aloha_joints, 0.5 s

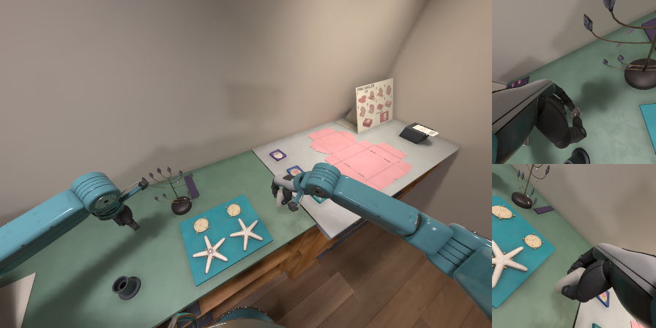R joints 47 40 -59 110 37 -66 31, 477 -126 139, 0 0 -100, 87 50 0, 21, tips 15 27 125, 21 64 126, 4 63 125. L joints 22 59 -30 118 42 -102 97, 372 367 126, -21 -25 -94, -43 -84 32, 8, tips 18 -30 107, 18 -61 108, 7 -44 67. Torso joints 366. Base. Head 0 44. Camera 131 0 646, 72 0 -70, 0 -100 0
[0.384, 1.033, -0.526, 2.059, 0.733, -1.780, 1.700, 0.08, 0.018, -0.030, 0.107, 0.018, -0.061, 0.108, 0.007, -0.044, 0.067, 0.822, 0.692, -1.035, 1.924, 0.653, -1.148, 0.546, 0.22, 0.015, 0.027, 0.125, 0.021, 0.064, 0.126, 0.004, 0.063, 0.125, 0.366, 0.000, 0.000, 0.000, -0.002, 0.769]

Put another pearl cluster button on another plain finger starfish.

[0.568, 0.747, -0.794, 2.059, 0.555, -1.704, 1.435, 0.04, 0.018, -0.032, 0.106, 0.019, -0.058, 0.106, 0.007, -0.044, 0.065, 0.823, 0.689, -1.035, 1.924, 0.653, -1.151, 0.547, 0.06, 0.016, 0.036, 0.123, 0.020, 0.057, 0.124, 0.004, 0.061, 0.124, 0.366, 0.000, 0.000, 0.000, -0.004, 0.770]
